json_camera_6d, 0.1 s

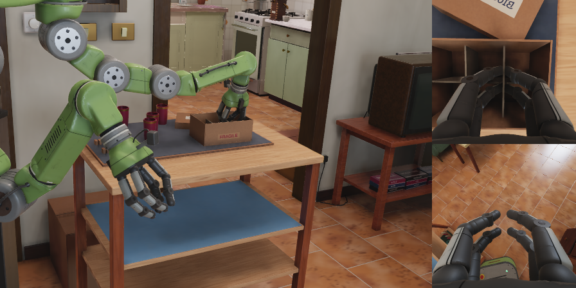R -114 125 1068, 53 85 3, -42 30 -86, 10, tips 18 -13 147, 18 13 146, -18 13 146, -18 -13 146. L 45 -74 1918, -21 77 60, 90 -9 43, 0, tips 18 5 145, 18 -7 145, -18 -6 145, -18 6 145. Base. Camera 618, 6 -94 -33
{"right": {"position": [-0.114, 0.125, 1.068], "rotation": [0.735, -0.442, -0.514, -0.421, 0.297, -0.857], "gripper": 0.010, "thumb": [0.018, -0.013, 0.147], "index": [0.018, 0.013, 0.146], "middle": [-0.018, 0.013, 0.146], "ring": [-0.018, -0.013, 0.146]}, "left": {"position": [0.045, -0.074, 1.918], "rotation": [-0.387, -0.627, 0.676, 0.898, -0.091, 0.430], "gripper": 0.000, "thumb": [0.018, 0.005, 0.145], "index": [0.018, -0.007, 0.145], "middle": [-0.018, -0.006, 0.145], "ring": [-0.018, 0.006, 0.145]}, "base": [0.000, 0.000, 0.000]}

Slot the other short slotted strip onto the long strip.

{"right": {"position": [-0.114, 0.125, 1.068], "rotation": [0.735, -0.442, -0.515, -0.421, 0.297, -0.857], "gripper": 0.010, "thumb": [0.018, -0.013, 0.146], "index": [0.018, 0.013, 0.147], "middle": [-0.018, 0.013, 0.147], "ring": [-0.018, -0.013, 0.147]}, "left": {"position": [0.045, -0.067, 1.919], "rotation": [-0.387, -0.627, 0.677, 0.898, -0.090, 0.430], "gripper": 0.000, "thumb": [0.018, -0.018, 0.131], "index": [0.018, 0.026, 0.124], "middle": [-0.018, 0.027, 0.123], "ring": [-0.018, -0.026, 0.123]}, "base": [0.000, 0.000, 0.000]}
